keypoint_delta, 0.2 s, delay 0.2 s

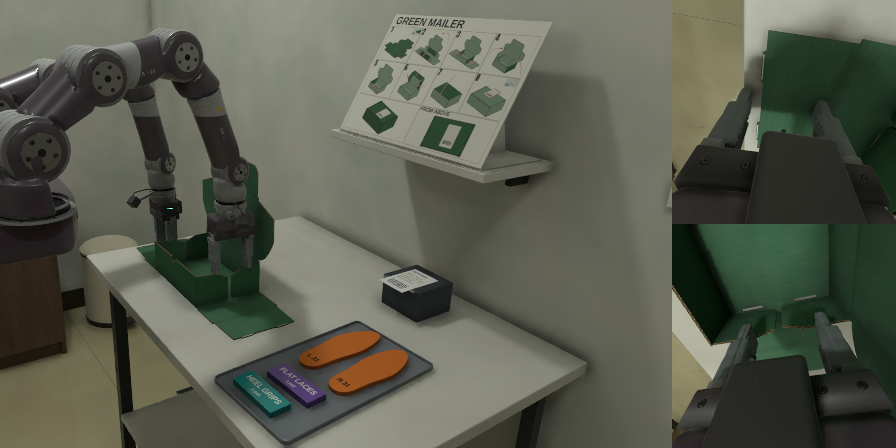R -208 545 1230, 1 100 0, 81 -1 59, 68. L -439 618 1529, 4 100 -4, 59 -5 -81, 70. Base. Camera 632, 2 33 94, 100 -5 0

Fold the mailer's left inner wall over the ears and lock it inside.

R502510501491499494499503500 L505502491503500496496500503 B500500500
